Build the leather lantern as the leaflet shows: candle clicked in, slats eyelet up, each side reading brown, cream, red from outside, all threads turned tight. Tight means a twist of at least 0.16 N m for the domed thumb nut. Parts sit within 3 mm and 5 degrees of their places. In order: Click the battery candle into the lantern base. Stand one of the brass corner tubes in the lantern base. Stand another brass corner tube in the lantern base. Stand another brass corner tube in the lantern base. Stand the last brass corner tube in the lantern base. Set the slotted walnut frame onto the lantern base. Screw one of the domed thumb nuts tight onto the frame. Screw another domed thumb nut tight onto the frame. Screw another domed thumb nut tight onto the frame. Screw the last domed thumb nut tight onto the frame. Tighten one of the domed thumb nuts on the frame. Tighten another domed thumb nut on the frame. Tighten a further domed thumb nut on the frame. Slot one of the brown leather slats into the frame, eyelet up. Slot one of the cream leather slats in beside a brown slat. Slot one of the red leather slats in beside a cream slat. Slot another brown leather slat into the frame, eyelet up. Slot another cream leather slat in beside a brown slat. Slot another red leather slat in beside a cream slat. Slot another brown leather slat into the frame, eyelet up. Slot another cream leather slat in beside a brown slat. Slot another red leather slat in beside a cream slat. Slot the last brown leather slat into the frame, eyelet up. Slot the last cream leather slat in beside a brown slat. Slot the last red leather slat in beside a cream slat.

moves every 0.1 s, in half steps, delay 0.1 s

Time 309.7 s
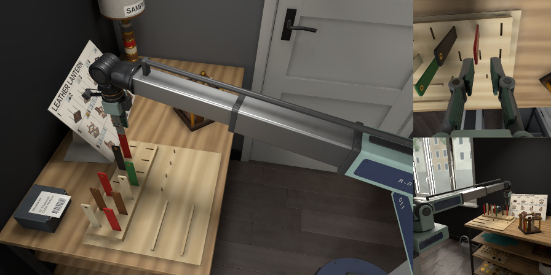C547 R432682430501600500519500598022e455626421

R499524498
R500508500
hold
hold
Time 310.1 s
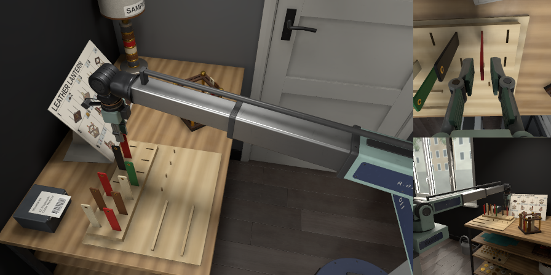C547 R431688429500600500518500598022e454632420

hold
R500500500500500500478
hold
hold
hold
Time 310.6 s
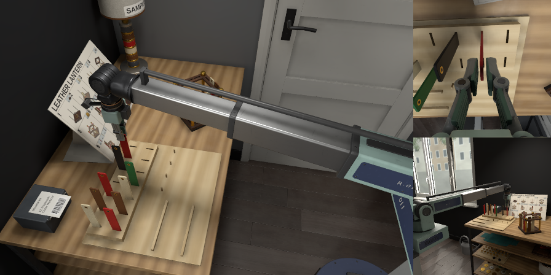C547 R431688429500600500518500598003e454632420

hold
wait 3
R500476500
R502448503
R515414516500504500500
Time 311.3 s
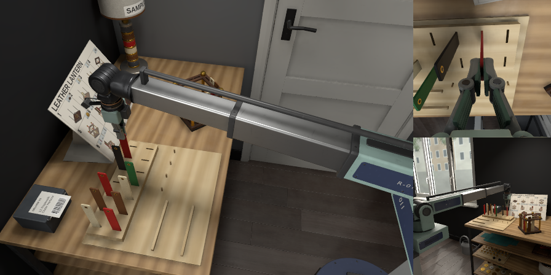C547 R431686429500600500518500598003e454631420

R531398537500510500500
R556402564500518500500
R574418585500524500500
R587438601500528500500
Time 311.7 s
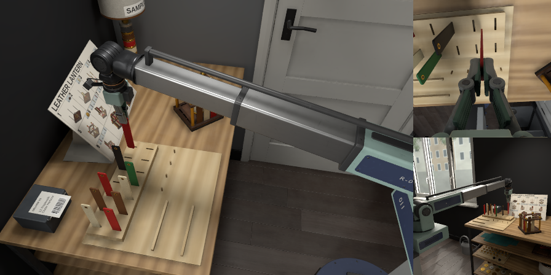C547 R437671435500600500524500597003e458618424

R594452608500530500500
R596460612502532499500
R597464613502532499500
R597466613502532499500
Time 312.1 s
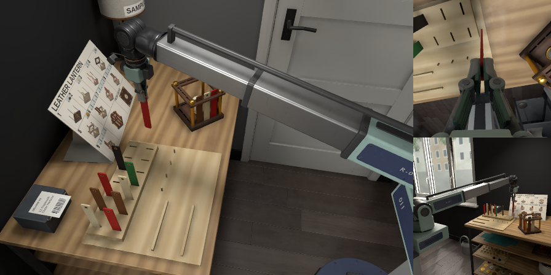C547 R454662454500600500542500591003e475609442

R596466612500532500500
R597466613500532500500
R597466613500532500500
R597466613500532500500
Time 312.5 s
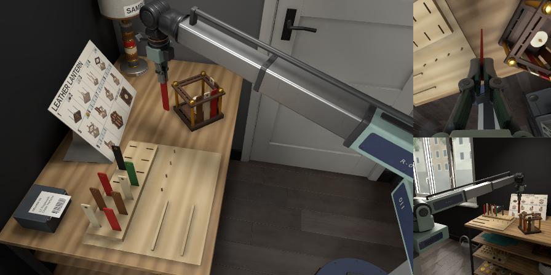C547 R469657473500600500558500582003e490604458

R597466613500532500500
R596464612499532498500
R596464612501532497500
R597466613501532497500
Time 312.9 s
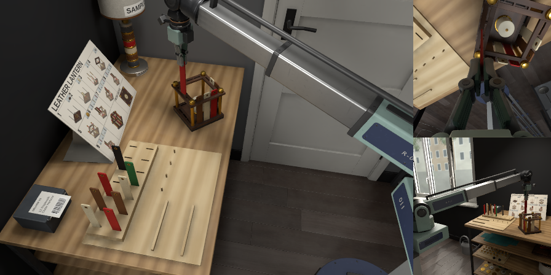C547 R483652488500600499570501572003e500600471

R597470613502532499500
R594482608500530500500
R586498599500528500500
R559522569
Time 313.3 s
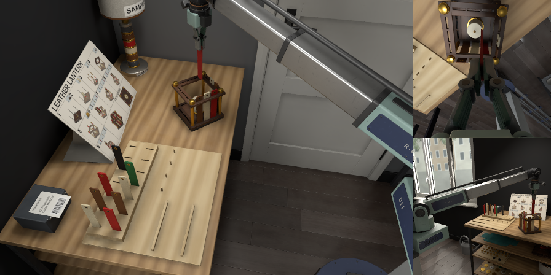C547 R500648508500600499582500557003e517596491

R532542539
R511540514502504499500
hold
hold
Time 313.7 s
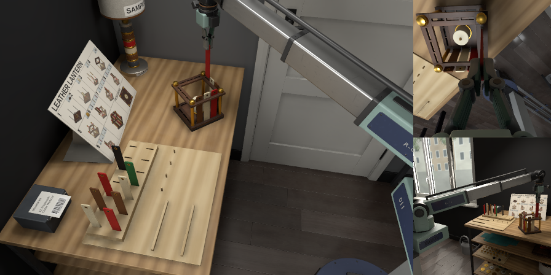C547 R504653513501600500585500553003e520600495

hold
R499500498
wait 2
R499502498
R497504499
R497510499
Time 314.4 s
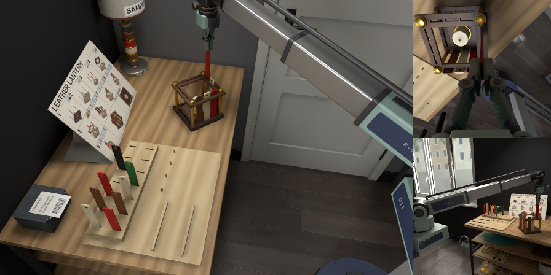C547 R504654513501600500585500553003e520601494

R499520498
R500540500
R500564500
R500596500
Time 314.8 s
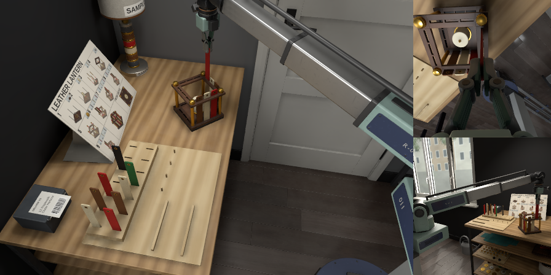C547 R504656513501600500585500553003e520604494

R500620500
R500628500
R500622500
R500598500
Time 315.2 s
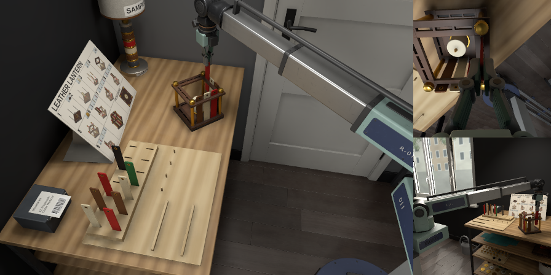C547 R504676513501600500585500553003e520623494

R500572500
R500542500
hold
hold
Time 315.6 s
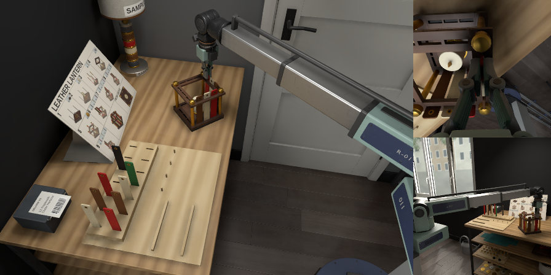C547 R504687513501600500585499553003e520631494

hold
R500504500498500501516
hold
hold
